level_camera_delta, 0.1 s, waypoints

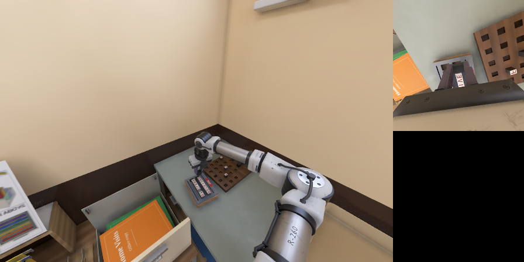R 12 541 520, -9 98 17, 88 0 47, 25. Base. Camera 1427, 0 49 87, 100 0 0

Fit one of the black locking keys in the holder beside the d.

R493502495500500500475 B500500500
